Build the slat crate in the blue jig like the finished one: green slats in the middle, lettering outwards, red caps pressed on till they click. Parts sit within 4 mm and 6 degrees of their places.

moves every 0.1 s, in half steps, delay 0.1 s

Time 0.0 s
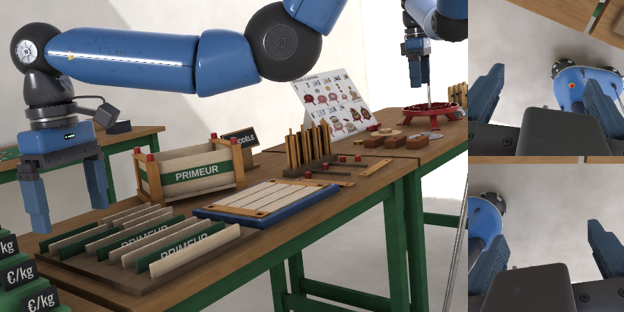C511 R634538634500600500553500585094e628496556 L440549432500600500553500585094e519497421

hold
E510500
E534501
E561502
E576502
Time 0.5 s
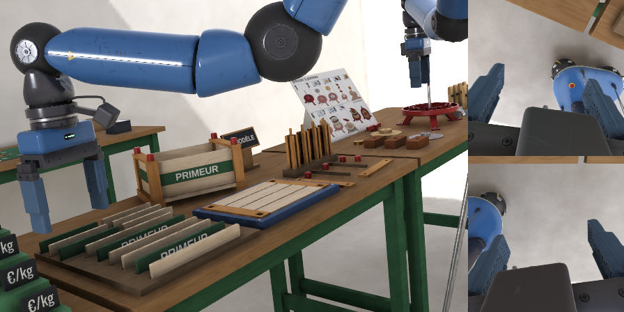C511 R634538634500600500553500585094e628496556 L440549432500600500553500585094e519497421

E568502
E543501
hold
hold
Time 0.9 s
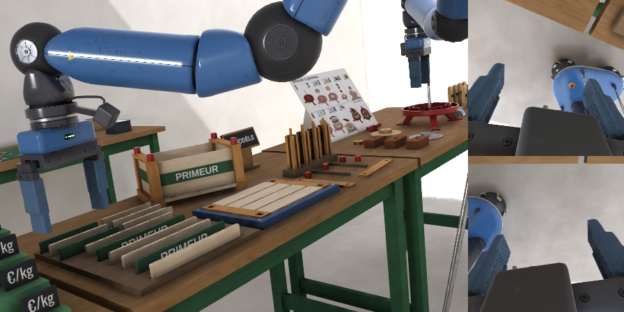C511 R634538634500600500553500585094e628496556 L440549432500600500553500585094e519497421

hold
hold
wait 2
R476500492500500500460 L518500491
R449500483500500500460 L539500483
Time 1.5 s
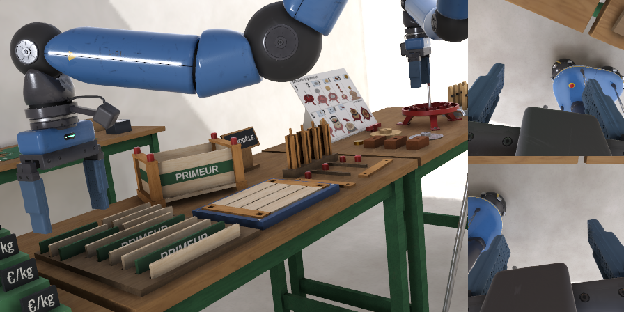C511 R631538633500600500553500585094e628497555 L442549431500600500553500585094e521498421

R425500474500500500460 L557500474
R406498467 L570500468
R398498465500500500462 L579502464
R395500465 L582504465
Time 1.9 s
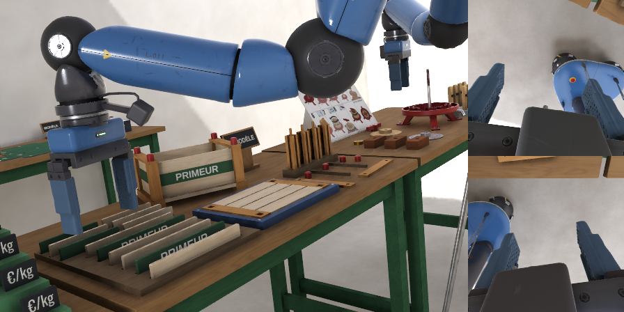C511 R612538626500600500553499585055e620500549 L457549425500600500553500585094e535505417

R397500461 L579504467
R398502455 L569504471
R405506444 L552502477
R415512433 L534502486
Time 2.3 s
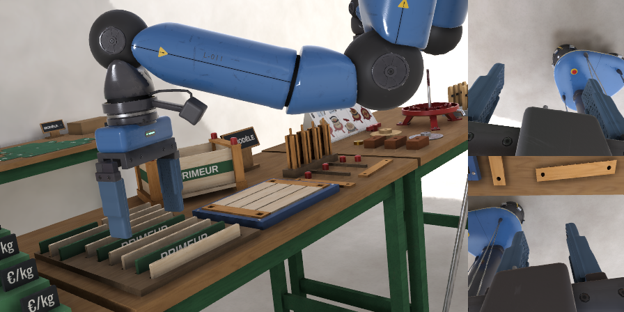C511 R592539618501600500553499585046e614502545 L471550419500600500553500585094e547509415

R421518427 L516502492
R421522424
R423524423
R424524425 L500500500
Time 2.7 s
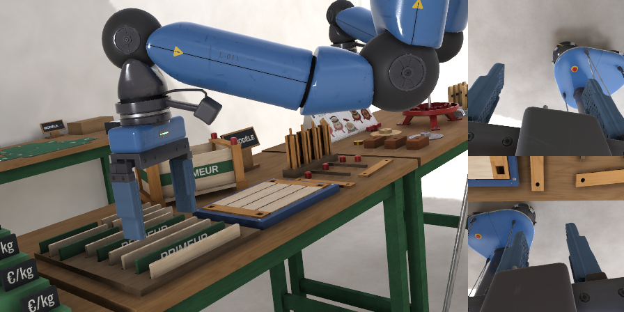C511 R571544599501600500553499585046e610506532 L474550417500600500553500585094e552510415

R425524427
R431520432
R450516447
R466510465
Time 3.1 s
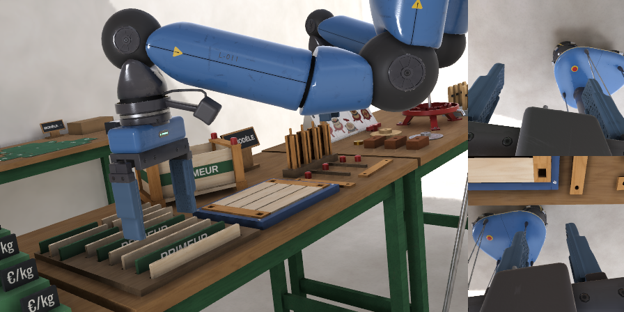C511 R557548584501600500553499585046e608507525 L474550417500600500553500585094e552510415

R482506483
hold
hold
hold
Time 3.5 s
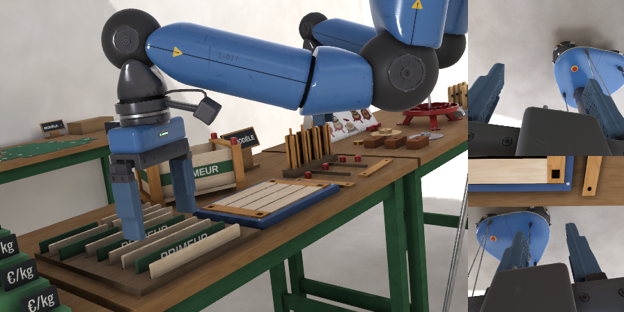C511 R554549582500600500553500585046e607508525 L474550417500600500553500585094e552510415

hold
B502499499
B506498497
B511496495
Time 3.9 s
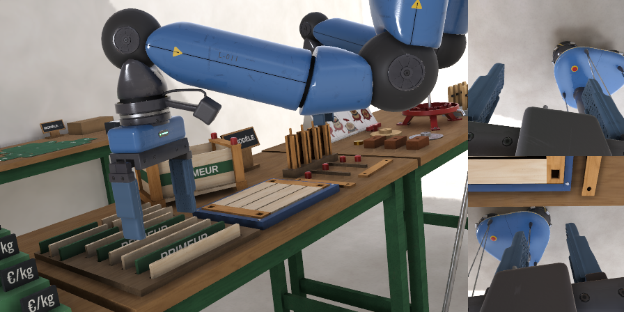C511 R555549583500600500554500584046e607508526 L473550418500600500554500584094e551510416

B516494494
B520492492
B523491490
B526490488
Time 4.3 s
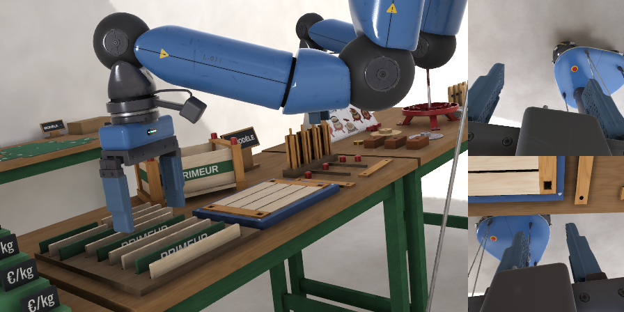C511 R553549590500600500555500583046e604508531 L468550427500600500555500583094e547510422

B529489487
B532488486
B534487486
B535487485
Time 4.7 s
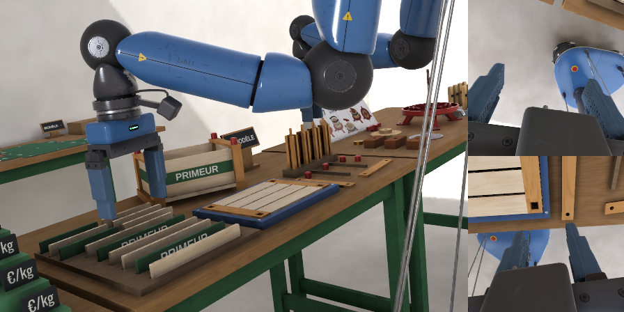C511 R550549606500600500559500581046e598508546 L457550448500600500559500581094e535510440

B535486484
B536486484
B536486485
B535487485
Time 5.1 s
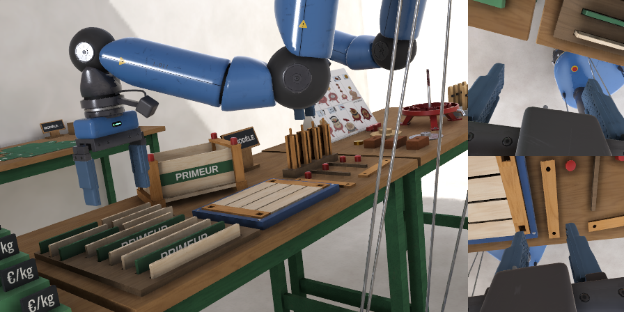C511 R547549624500600500563500578046e593508560 L447550470500600500563500578094e524510458

B533487485
B531488486
B529489487
B527490489
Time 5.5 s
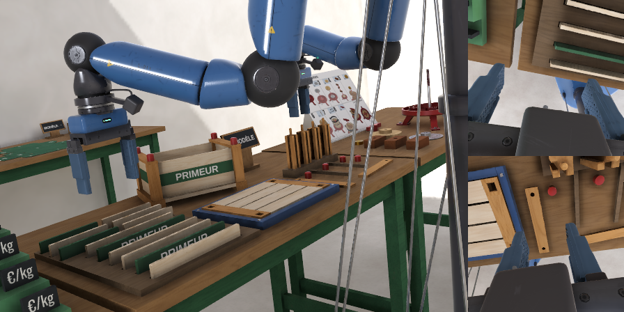C511 R546549637500600500566500575046e589508570 L440550487500600500566500575094e517510470

B524491490
B520492491
B515494493
B511496495
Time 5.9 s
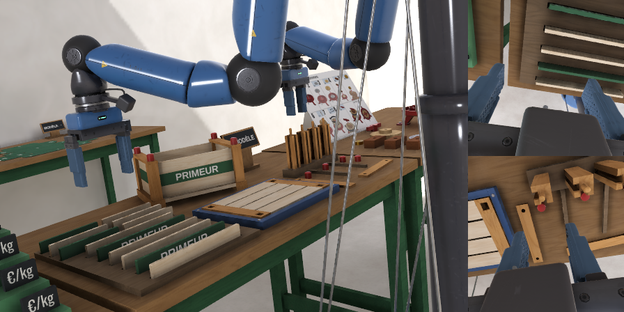C511 R545549649500600500569500573046e586508582 L434550502500600500568500573094e510510485

B507498497
hold
hold
hold
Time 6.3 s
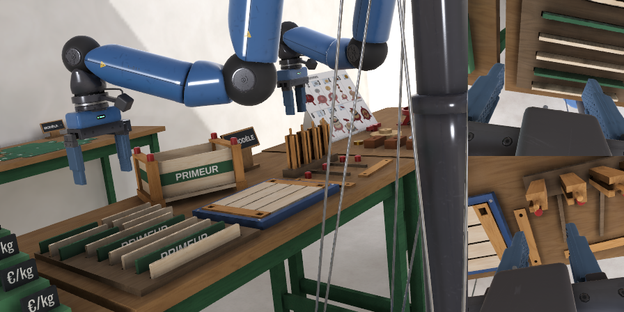C511 R545549650500600500569500572046e586508583 L434550504500600500569500573094e509510486

hold
hold
hold
hold
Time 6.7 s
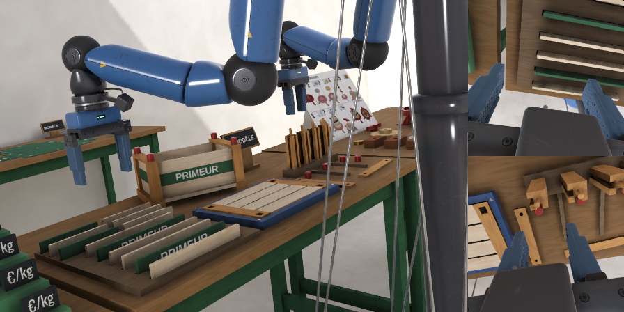C511 R545549650500600500569500572046e586508583 L434550504500600500569500573094e509510486

hold
hold
R493518501
R486542505
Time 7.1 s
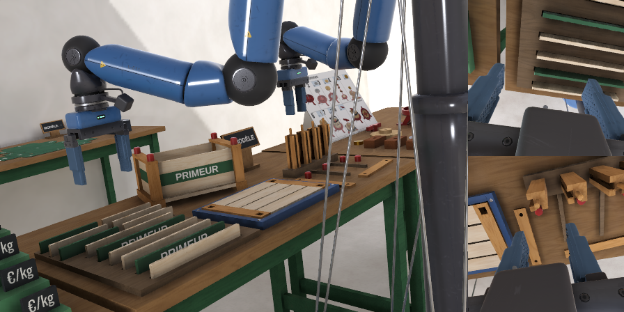C511 R544551650500600500569500572046e585507584 L434550504500600500569500573094e509510486

R479560509
R476568512500498500495
R481562509
R490550504
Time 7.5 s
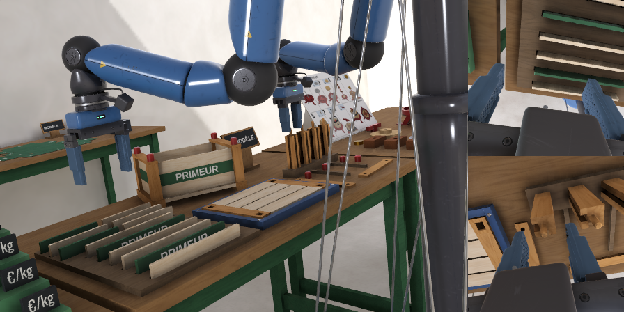C511 R540565652501600499568500573043e583507586 L434550504500600500569500573094e509510486

R496538501
R500530500
R500516500
R500504500
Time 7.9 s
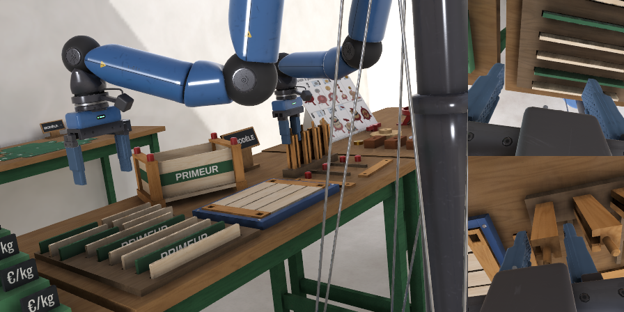C511 R539572653500600500568500573041e583506586 L434550504500600500569500573094e509510486

hold
R500500500500500500460
hold
hold
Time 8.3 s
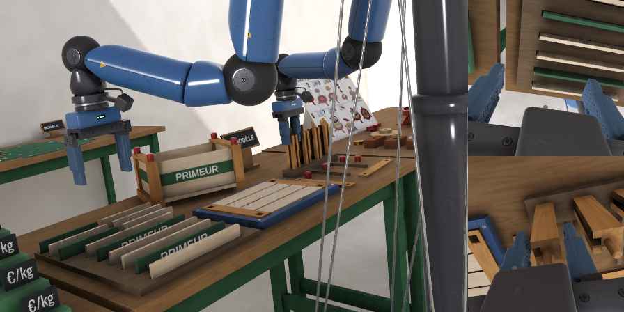C511 R539572653500600500568500573041e583506586 L434550504500600500569500573094e509510486

hold
hold
hold
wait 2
R500486500
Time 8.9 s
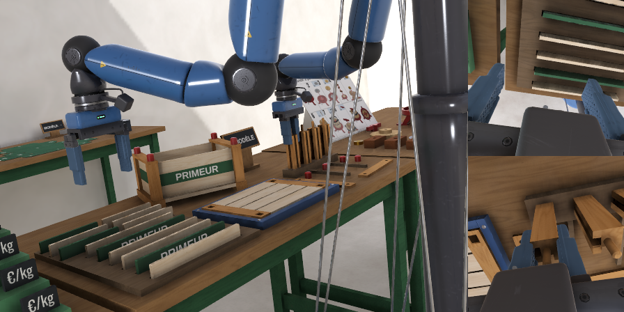C511 R539572653500600500568500573027e583506586 L434550504500600500569500573094e509510486

R500474500
R501472499
R500472497
R496470493500496500500
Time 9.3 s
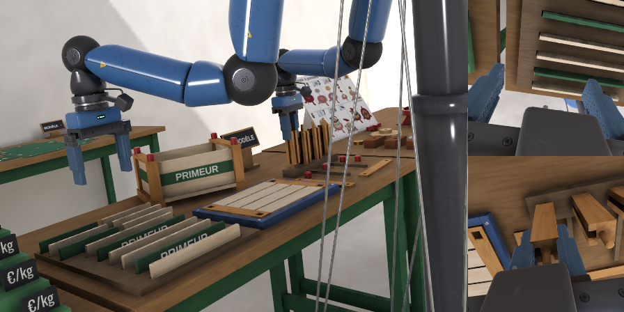C511 R539567653500600500568500573027e583507586 L434550504500600500569500573094e509510486

R488470484500490500500
R467482460500476500500
R448494434500464500500
R437500422500456500500
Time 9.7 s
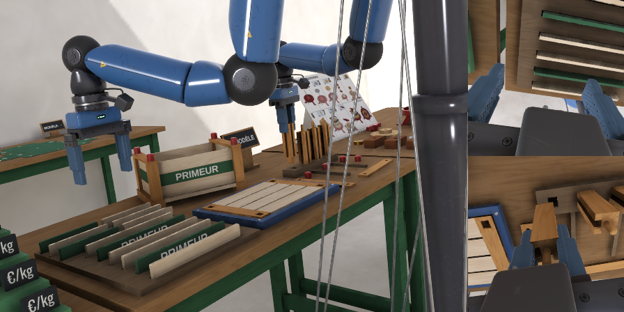C511 R534562646500600500558500582027e582508582 L434550504500600500569500573094e509510486

R434500419500452500500
R434500416499452501500
R434500416499452501500
R434500419500452500500
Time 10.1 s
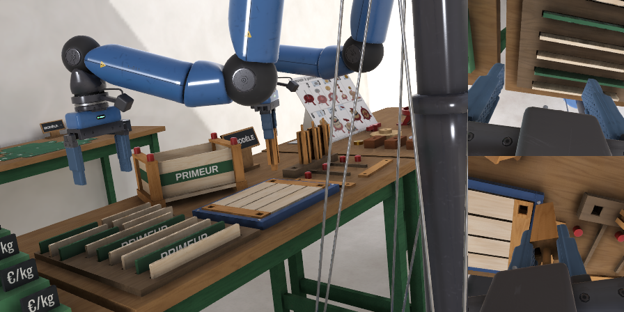C511 R519562628500600501525499597027e580508576 L434550504500600500569500573094e509510486

R433500418500452500500
R433502418499452501500
R433502418497452500500
R434502416497454500500
